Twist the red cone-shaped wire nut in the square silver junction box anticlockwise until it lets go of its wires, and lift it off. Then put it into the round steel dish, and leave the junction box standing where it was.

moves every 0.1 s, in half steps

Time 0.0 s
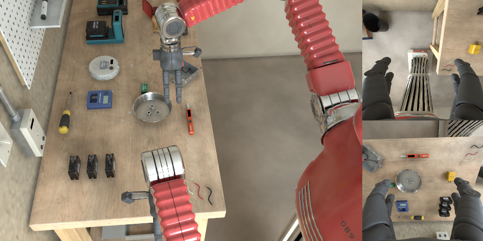C552 R493702448500600500509500400126t518426647i518574647m482574647r482426647e570620466 L493702335500600500491500600126t518574647i518426647m482426647r482574647e523654259

R503498500 L503498500
Rt500504500i500496500m500496500r500504500
R503498500500498500500t500507500i500493500m500493500r500507500
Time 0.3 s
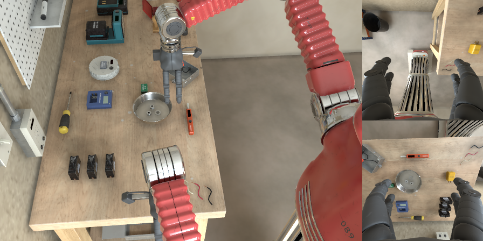C552 R494702448500600500509500400126t518428647i518571647m482571647r482429647e570620466 L493702335500600500491500600126t518574647i518426647m482426647r482574647e523654259

R500496500t500510500i500490500m500490500r500510500 L500496500
Rt500510500i500490500m500490500r500510500
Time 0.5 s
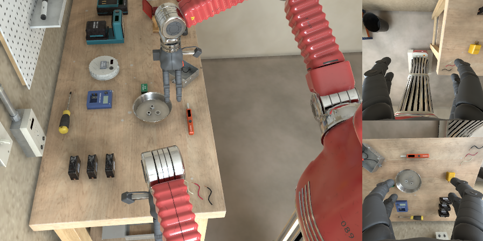C552 R493702448500600500510500400114t518435647i518565647m482565647r482435647e570620466 L493702335500600500491500600126t518574647i518426647m482426647r482574647e523654259

Rt500509500i500490500m500490500r500510500
R503498500t500507500i500490500m500490500r500510500
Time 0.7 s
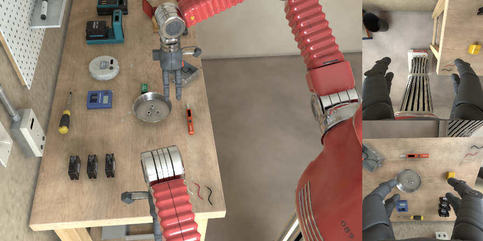C552 R493702448500600500510500400102t518441647i518559647m482559647r482441647e570620466 L493702335500600500491500600126t518574647i518426647m482426647r482574647e523654259

Rt500505500i500489500m500489500r500511500
Rt500505500i500489500m500489500r500511500
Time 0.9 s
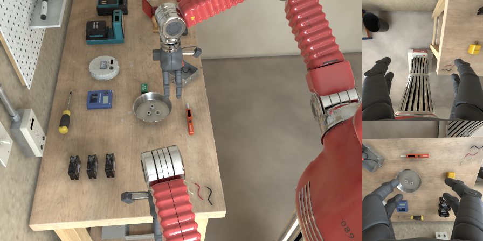C552 R493702448500600500510500400094t518444647i518554647m482554647r482446647e570620466 L493702335500600500491500600126t518574647i518426647m482426647r482574647e523654259

Rt500506500i500489500m500489500r500511500
Rt500507500i500489500m500489500r500511500
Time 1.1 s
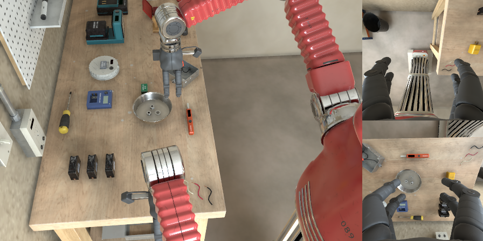C552 R493702448500600500510500400082t518448647i518546647m482546647r482454647e570620466 L493702335500600500491500600126t518574647i518426647m482426647r482574647e523654259

Rt500508500i500489500m500489500r500511500
R502498501t500508500i500489500m500489500r500511500
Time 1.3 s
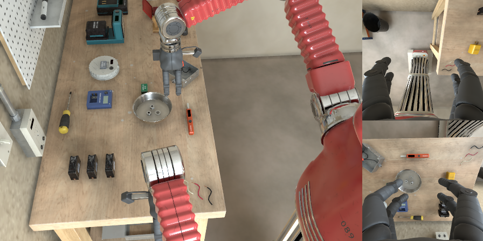C552 R493702448500600500510500400070t518453647i518539647m482539647r482461647e570620466 L493702335500600500491500600126t518574647i518426647m482426647r482574647e523654259

R502496507t500509500i500488500m500488500r500512500
R500492517500500503500t500509500i500488500m500488500r500512500
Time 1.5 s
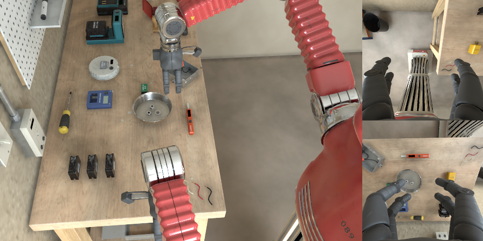C552 R494702449500600500510500400058t518458647i518533647m482533647r482467647e570620466 L493702335500600500491500600126t518574647i518426647m482426647r482574647e523654259

R499488532501502506500t500509500i500494500m500494500r500506500
R498486546502504507500t500509500i500495500m500495500r500505500
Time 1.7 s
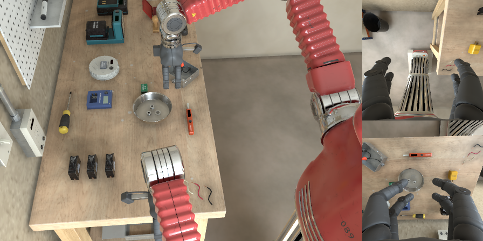C552 R493701452498600500509500400050t518463647i518528647m482528647r482472647e572621467 L493702335500600500491500600126t518574647i518426647m482426647r482574647e523654259

R499484559502504507500t500510500
R500482570503504510500t500504499i500493498m500493498r500507498e528522523
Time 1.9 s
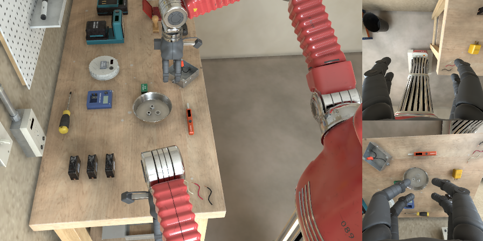C552 R493699459495600501508502400040t518470647i518526647m482526647r482474647e574622468 L493702335500600500491500600126t518574647i518426647m482426647r482574647e523654259

R503484580503506510500t500515495i500478492m500478492r500522492e534530528
R506486589503506510500t500503500i500501500m500501500r500499500e534534528
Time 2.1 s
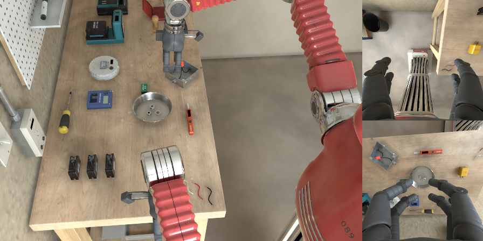C552 R493698468492600502505503400023t518477645i518515643m482515643r482485643e578625471 L493702335500600500491500600126t518574647i518426647m482426647r482574647e523654259

R510490597503506510500t500501501e533538527
R516496599504506508500e535542526
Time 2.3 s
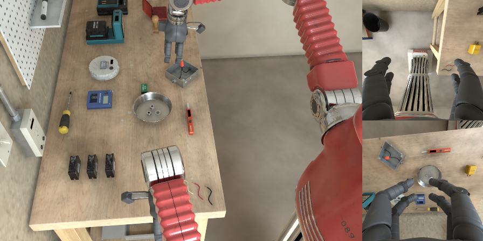C552 R494697478488599503503503400032t518475646i518523646m482523646r482477646e581629474 L493702335500600500491500600126t518574647i518426647m482426647r482574647e523654259

R521504603502506507500i500505501m500505501e531548525
R524512602501506506500e527552525
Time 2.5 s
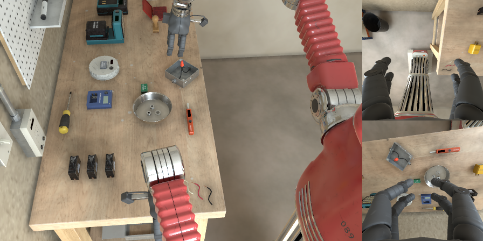C552 R496698489486599503501504400036t518474647i518526647m482526647r482474647e585634477 L493702335500600500491500600126t518574647i518426647m482426647r482574647e523654259

R525522598502504504500e523556522
R526532592502504501500e517562520
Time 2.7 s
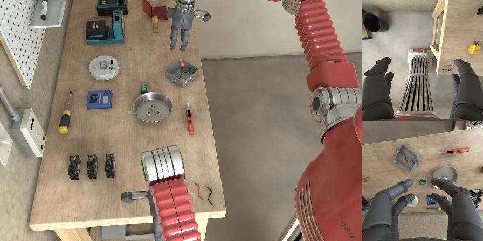C552 R498701499484599504500504400036t518474647i518526647m482526647r482474647e587640479 L493702335500600500491500600126t518574647i518426647m482426647r482574647e523654259

R526540582e511568518
R525548573e504566515
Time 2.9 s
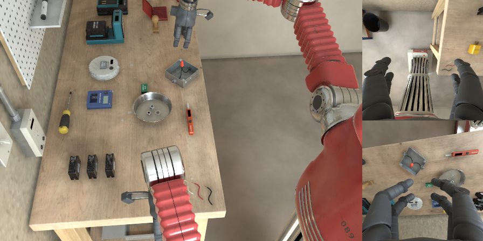C552 R501706507484599503499503400036t518474647i518526647m482526647r482474647e589647481 L493702335500600500491500600126t518574647i518426647m482426647r482574647e523654259

R519554561500498497500e496562509
R516558552499496494500e488564506
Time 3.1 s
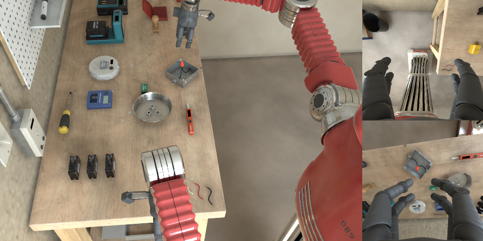C552 R503712514486599503500503400036t518474647i518526647m482526647r482474647e588653483 L493702335500600500491500600126t518574647i518426647m482426647r482574647e523655259

R510558540499494494500e481562506
R504556528499494494500
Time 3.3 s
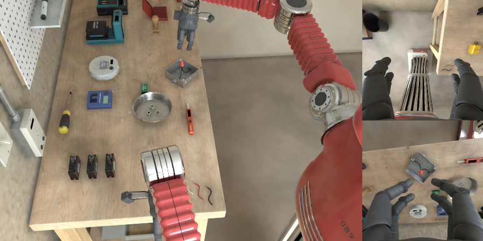C552 R503718517488599502502502400036t518474647i518526647m482526647r482474647e587660483 L493702335500600500491500600126t518574647i518426647m482426647r482574647e523654259

R499554519499492492500
R495550514499490492500
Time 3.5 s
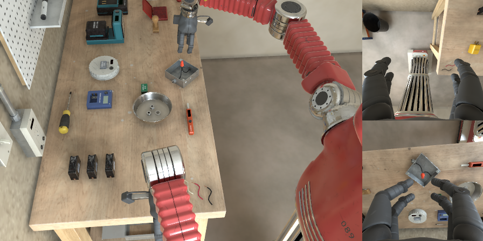C552 R503724519491600501505501400036t518474647i518526647m482526647r482474647e584665483 L493702335500600500491500600126t518574647i518426647m482426647r482574647e523654259

R488546506499490492500e463540493
R486538502500490493500
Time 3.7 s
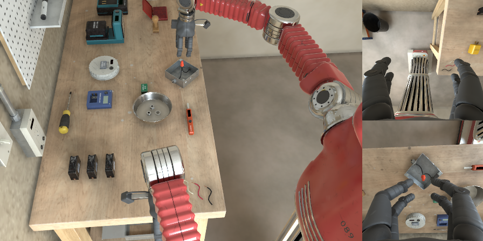C552 R502729520493600500509500400036t518474647i518526647m482526647r482474647e580670482 L493702335500600500491500600126t518574647i518426647m482426647r482574647e523654259

R484530498500490493500
R485528494500490493500
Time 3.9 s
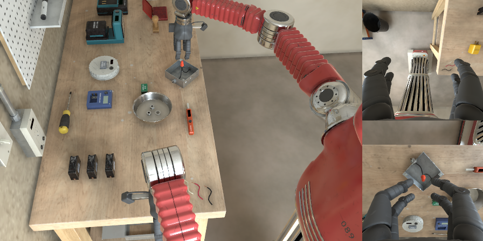C552 R500732519496600499512500401036t518474647i518526647m482526647r482474647e576673481 L493702335500600500491500600126t518574647i518426647m482426647r482574647e523654259

R486520495502490494500
R488514496501492496500e474510491
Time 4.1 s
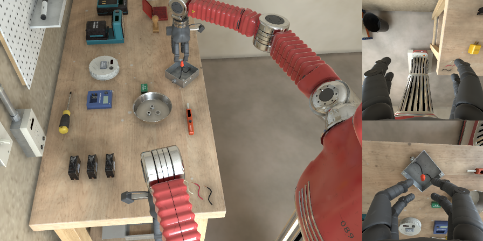C552 R499734519498600500516500401036t518474647i518526647m482526647r482474647e573675479 L493702335500600500491500600126t518574647i518426647m482426647r482574647e523654259

R491506496501494496500e479504492
R491504496500494497500e483502492
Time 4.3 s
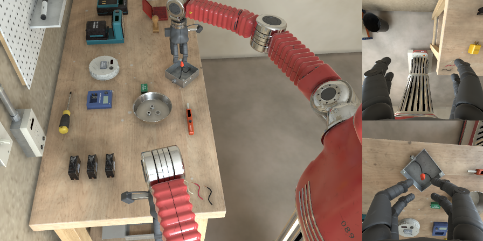C552 R498735518500600500518500402036t518474647i518526647m482526647r482474647e570676479 L493702335500600500491500600126t518574647i518426647m482426647r482574647e523654259

R495502496501496498500
R498500499
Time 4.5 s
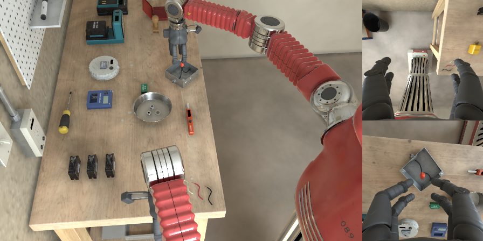C552 R497736518500600500519500402036t518474647i518526647m482526647r482474647e569676478 L493702335500600500491500600126t518574647i518426647m482426647r482574647e523654259

hold
hold
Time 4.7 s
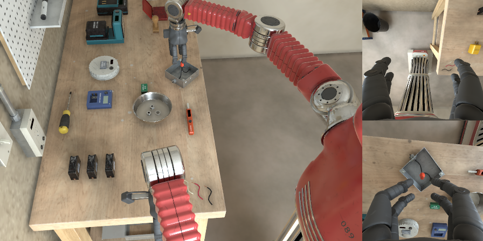C552 R497736518500600500519500402036t518474647i518526647m482526647r482474647e569676478 L493702335500600500491500600126t518574647i518426647m482426647r482574647e523654259

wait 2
R502496501
R502498504500514500500t500504500i500497500m500497500r500504500
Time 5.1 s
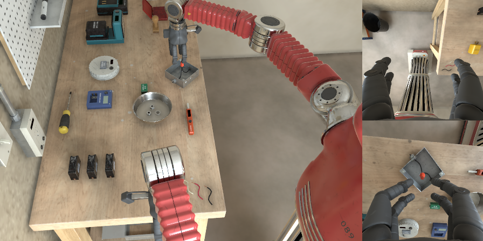C552 R497736518500600500519500402036t518474647i518526647m482526647r482474647e569676478 L493702335500600500491500600126t518574647i518426647m482426647r482574647e523654259

R500504507500542500500t500505500i500495500m500495500r500505500
R502512511500568500500t500505500r500505500
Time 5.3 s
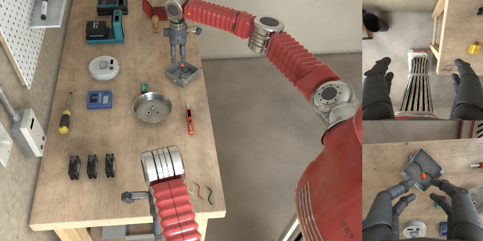C552 R497736519500600500507500400031t518477647i518524647m482524647r482476647e568676478 L493702335500600500491500600126t518574647i518426647m482426647r482574647e523654259

R503516512500582500500t500505500i500495500m500495500r500505500
R506518515500586500500t500505500i500495500m500495500r500505500
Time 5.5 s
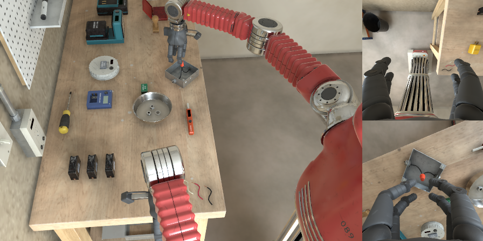C552 R497739520500600500471500404024t518481647i518520647m482520647r482480647e567677477 L493702335500600500491500600126t518574647i518426647m482426647r482574647e523654259

R508522513500590500500t500503499i500495499m500495499r500505499
R510524513500592500500t500512495i500482493m500482493r500518493
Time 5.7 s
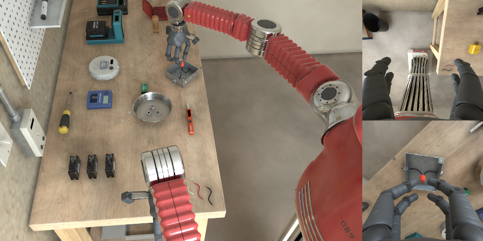C552 R498741522500600500442500419018t518483646i518517646m482517646r482483646e567678477 L493702335500600500491500600126t518574647i518426647m482426647r482574647e523654259

R512522511500590500500t500501500i500499500m500499500r500501500
R511518508500576500500t500508498i500489496m500489496r500511496
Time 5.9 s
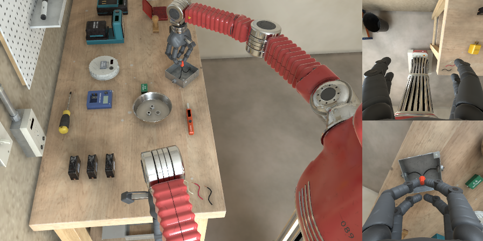C552 R499743523500600500420500440009t518487645i518512644m482511644r482489644e567679477 L493702335500600500491500600126t518574647i518426647m482426647r482574647e523654259

R509514504500552500500t500495502i500506503m500507503r500493503
R505508504500530500500m500502502r500498502
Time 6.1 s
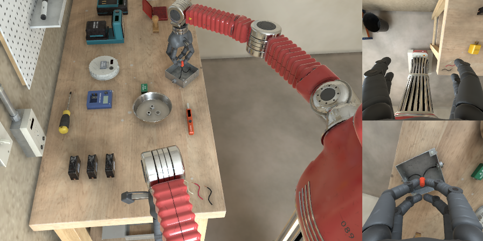C552 R500745523500600500411500454011t518486645i518513645m482511644r482489644e567680477 L493702335500600500491500600126t518574647i518426647m482426647r482574647e523654259

R503504502m500502503r500499503
hold
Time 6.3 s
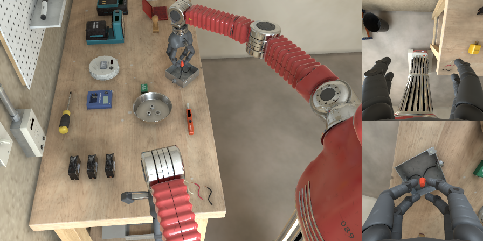C552 R500746524500600500410500457017t518483646i518516646m482512646r482488646e567680477 L493702335500600500491500600126t518574647i518426647m482426647r482574647e523654259

Rm500496500r500504500
Rm500495500r500505500
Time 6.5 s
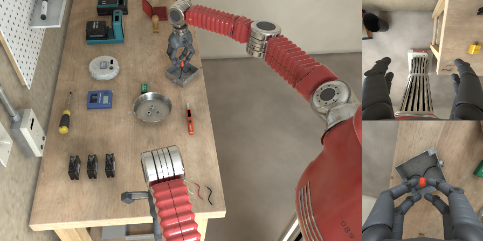C552 R500746523500600500410500457017t518483646i518516647m482510646r482490646e567680477 L493702335500600500491500600126t518574647i518426647m482426647r482574647e523654259

Rt500499500r500505500
Rm500496500r500505500
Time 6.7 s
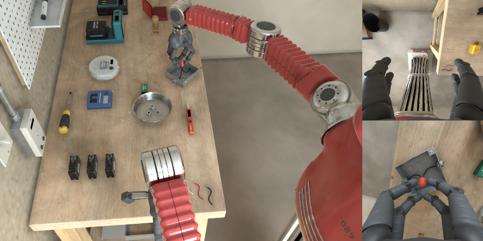C552 R500746524500600500410500456018t518483646i518516647m482508647r482493647e567680477 L493702335500600500491500600126t518574647i518426647m482426647r482574647e523654259

Rt500504499i500493498m500494497r500506497
Rt500515494i500477490m500479488r500521488
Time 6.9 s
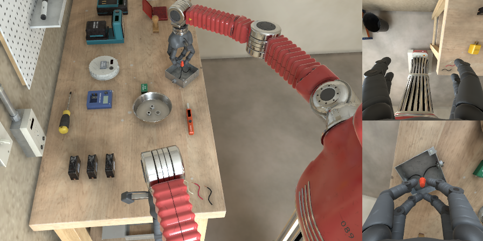C552 R500746524500600500410500456013t518485646i518514646m482507646r482494646e567680477 L493702335500600500491500600126t518574647i518426647m482426647r482574647e523654259

Rt500501501i500498500m500497500r500502500
Rt500500501i500499500m500497499r500504499
Rt500511496i500484493m500482491r500519490
Rt500522488i500469482m500468478r500533477
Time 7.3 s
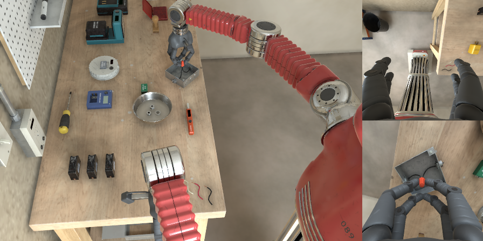C552 R500745524500600500410500456007t518488645i518511645m482506646r482496646e567680477 L493702335500600500491500600126t518574647i518426647m482426647r482574647e523654259

Rt500525485i500464477m500463473r500537472
hold
Rt500524486i500465477m500463474r500537473
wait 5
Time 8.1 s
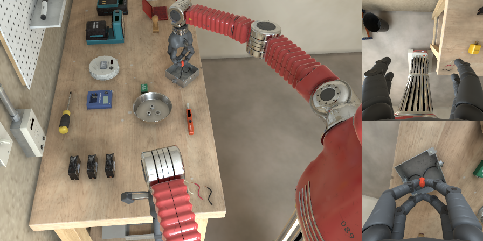C552 R500745524500600500410500456005t518489645i518510645m482505645r482496646e567680477 L493702335500600500491500600126t518574647i518426647m482426647r482574647e523654259

R503496500
hold
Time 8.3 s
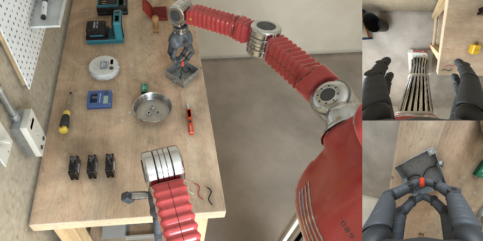C552 R500745523500600500410500456005t518489645i518510645m482505645r482496646e567680477 L493702335500600500491500600126t518574647i518426647m482426647r482574647e523654259

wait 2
R502502501
R500506500500498500500
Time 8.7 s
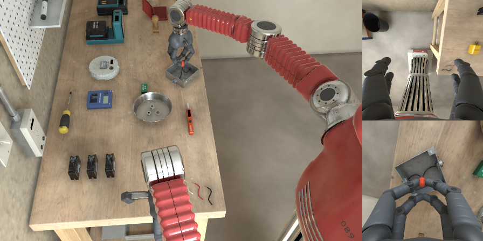C552 R500745524500600500410500456006t518489645i518510645m482505645r482496646e567680477 L493702335500600500491500600126t518574647i518426647m482426647r482574647e523654259

R498504499500488500500
R497504498500472500500
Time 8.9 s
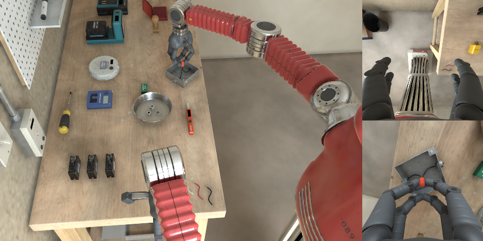C552 R500746523500600500411500454006t518489645i518510645m482505645r482496646e567680477 L493702335500600500491500600126t518574647i518426647m482426647r482574647e523654259

R495504496500454500500
R493504492500440500500 L502498501
